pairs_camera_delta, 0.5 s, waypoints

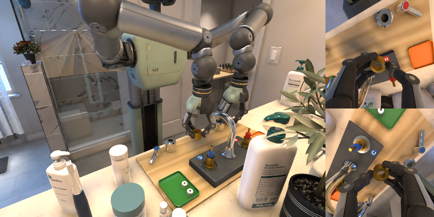R 128 85 623, 1 90 44, -95 -12 27, 30, tips 0 -22 145, 23 15 145, 0 25 147, -23 15 145. L 282 46 710, -3 90 43, 100 0 7, 30, tips 0 21 144, 23 -14 145, 0 -27 147, -23 -16 145. Base. Camera 467, -1 -91 -41

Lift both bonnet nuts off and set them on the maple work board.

R: position x=-14 y=+38 z=+52 rotation rx=+3.1 ry=+45.7 rz=+23.9 grip=-15 thumb thumb_x=+0 thumb_y=+7 thumb_z=-2 index index_x=+0 index_y=+0 index_z=+0 middle middle_x=+0 middle_y=-12 middle_z=-3 ring ring_x=+0 ring_y=+0 ring_z=+0 | L: position x=-23 y=+45 z=+51 rotation rx=+0.9 ry=+30.2 rz=+16.1 grip=-15 thumb thumb_x=+0 thumb_y=-9 thumb_z=-3 index index_x=+0 index_y=+0 index_z=+0 middle middle_x=+0 middle_y=+13 middle_z=-3 ring ring_x=+0 ring_y=+0 ring_z=+0 | base forward=+0 left=+0 turn_left=+0.0
